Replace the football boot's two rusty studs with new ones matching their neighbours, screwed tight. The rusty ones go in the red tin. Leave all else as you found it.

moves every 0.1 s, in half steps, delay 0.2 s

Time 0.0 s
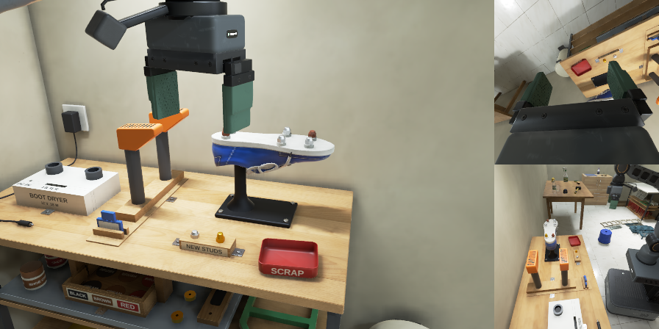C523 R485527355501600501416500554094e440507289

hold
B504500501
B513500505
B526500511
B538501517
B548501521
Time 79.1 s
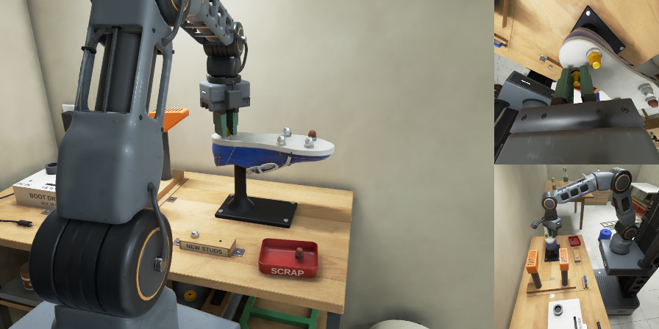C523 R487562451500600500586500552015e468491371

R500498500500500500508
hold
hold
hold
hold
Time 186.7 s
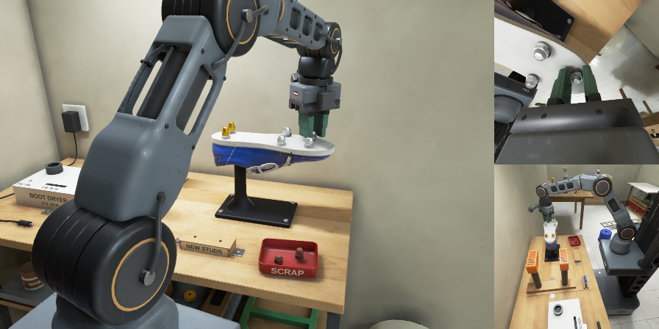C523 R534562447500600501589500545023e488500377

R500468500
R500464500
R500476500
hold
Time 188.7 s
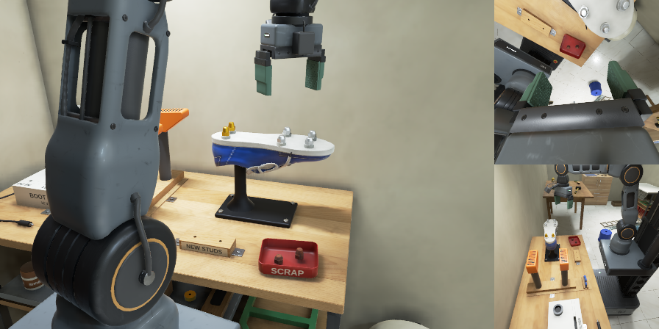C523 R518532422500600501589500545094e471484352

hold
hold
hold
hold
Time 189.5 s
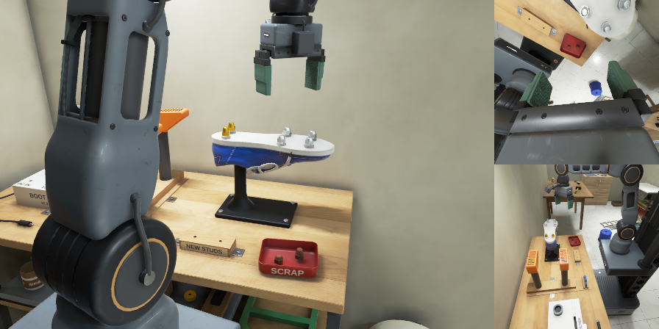C523 R518532422500600500589500545094e471484352

done
